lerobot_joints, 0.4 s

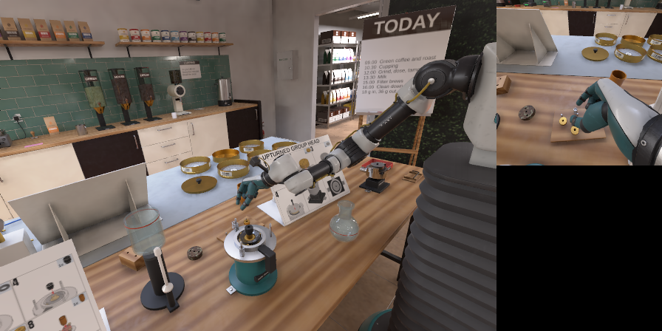R joints 0 40 89 -7 -71 123, 440 -595 936, 56 -13 -82, -23 -97 0, 13, tips 15 27 125, 15 66 125, 7 44 74, -10 40 66, -21 39 59. Torso joints 430. Base. Camera 861 6 1380, -57 -73 -37, -77 64 -7
{"j1.pos": 0.2, "j2.pos": 40.4, "j3.pos": 89.2, "j4.pos": -6.6, "j5.pos": -71.4, "j6.pos": 123.1, "grip.pos": 14, "thumb_x.pos": 15.0, "thumb_y.pos": 27.1, "thumb_z.pos": 124.6, "index_x.pos": 15.2, "index_y.pos": 66.4, "index_z.pos": 125.3, "middle_x.pos": 6.6, "middle_y.pos": 43.8, "middle_z.pos": 74.4, "ring_x.pos": -10.1, "ring_y.pos": 40.4, "ring_z.pos": 66.0, "little_x.pos": -21.4, "little_y.pos": 39.4, "little_z.pos": 59.1, "t1.pos": 429.6, "forward.pos": 0.0, "left.pos": 0.0, "turn_left.pos": 0.0}

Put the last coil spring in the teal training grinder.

{"j1.pos": -6.4, "j2.pos": 42.8, "j3.pos": 80.6, "j4.pos": -7.7, "j5.pos": -55.1, "j6.pos": 130.9, "grip.pos": 14, "thumb_x.pos": 15.0, "thumb_y.pos": 27.2, "thumb_z.pos": 124.6, "index_x.pos": 15.2, "index_y.pos": 65.9, "index_z.pos": 125.2, "middle_x.pos": 6.6, "middle_y.pos": 43.9, "middle_z.pos": 74.5, "ring_x.pos": -10.4, "ring_y.pos": 40.3, "ring_z.pos": 66.1, "little_x.pos": -21.2, "little_y.pos": 39.4, "little_z.pos": 59.1, "t1.pos": 429.6, "forward.pos": 0.0, "left.pos": 0.0, "turn_left.pos": 0.0}
